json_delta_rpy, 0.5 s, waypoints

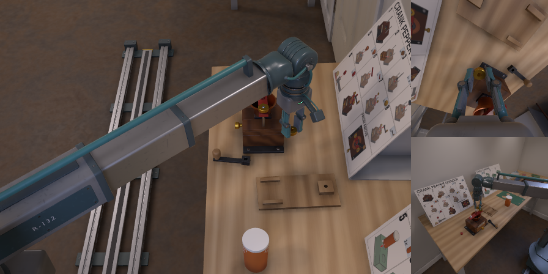R 508 -676 104, 0 0 -100, -53 85 0, 24. Camera -441 -549 1096, 68 7 -73, 3 -100 -7

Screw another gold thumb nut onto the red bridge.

{"arm": {"position": {"x": 83.4, "y": 42.5, "z": 106.2}, "rotation": {"roll": -0.1, "pitch": 0.1, "yaw": 40.3}, "grip": 0.13}}
